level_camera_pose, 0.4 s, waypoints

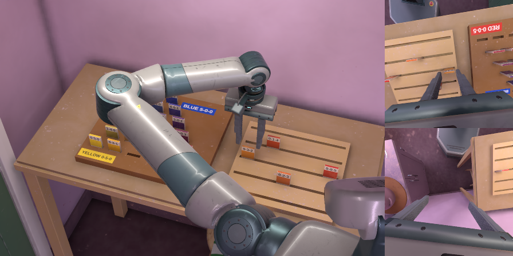R 643 1075 993, 0 100 0, -81 0 59, 128. L 114 1213 1104, 0 100 0, -94 0 34, 46. Base. Camera 1316, -2 72 69, 100 3 0
R661769498500600500419500559128 L528803526500600500406500534046 B500500500

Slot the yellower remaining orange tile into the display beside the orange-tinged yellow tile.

L529813526500600500406500534046
